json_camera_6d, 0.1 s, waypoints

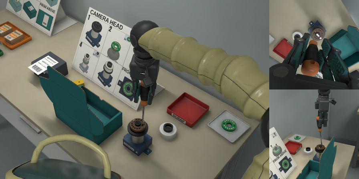R 30 17 1078, 0 70 71, -98 -14 14, 31. Camera 1832, 1 -72 -70
{"arm": {"position": [0.030, 0.017, 1.078], "rotation": [-0.200, 0.697, -0.689, -0.980, -0.143, 0.139], "gripper": 0.031}}

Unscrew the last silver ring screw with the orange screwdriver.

{"arm": {"position": [0.031, 0.019, 1.080], "rotation": [0.500, 0.604, -0.620, -0.866, 0.343, -0.364], "gripper": 0.022}}
